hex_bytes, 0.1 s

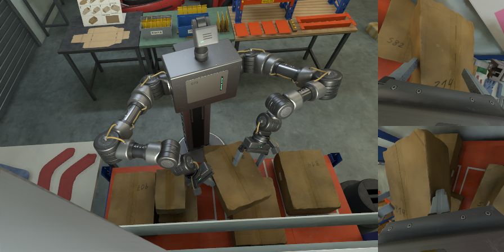R 44 957 314, 55 83 -8, -77 47 -44, 0. L 198 921 387, -36 79 -50, -88 -47 -11, 110. Base. Camera 1318, -5 84 54, 100 6 0

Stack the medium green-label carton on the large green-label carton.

800800800800800800FFF80080080080080080000080080081F
